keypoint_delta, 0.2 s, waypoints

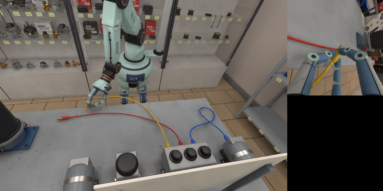R -247 579 523, -39 55 -73, -90 -39 18, 15, tips 0 -7 144, 15 9 147, -14 17 148. Base. Camera 1480, 5 68 73, 100 -7 0

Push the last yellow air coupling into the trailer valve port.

R543497483503493496529505487t500513493i500500500m515480489 B500500500
